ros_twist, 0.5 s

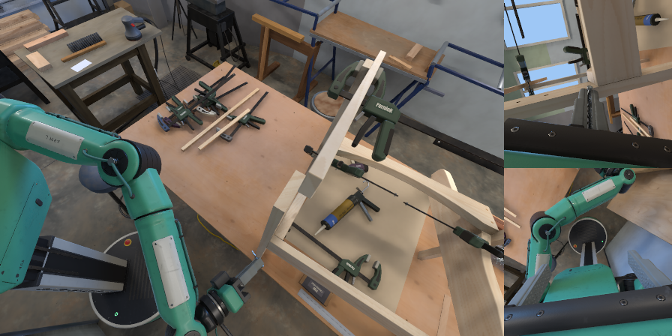R 416 -84 955, 0 0 -100, 0 -100 0, 110. L 703 -135 485, 78 59 -22, -37 14 -92, 3. Camera 653 -204 1092, 10 49 -86, 99 -11 5

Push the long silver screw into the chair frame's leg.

right_twist: {linear: {x: 0.000, y: 0.000, z: 0.000}, angular: {x: 0.00, y: 0.00, z: 0.00}}
right_gripper: {position: 0.110}
left_twist: {linear: {x: 0.096, y: 0.002, z: 0.174}, angular: {x: -0.41, y: -0.30, z: 0.13}}
left_gripper: {position: 0.000}
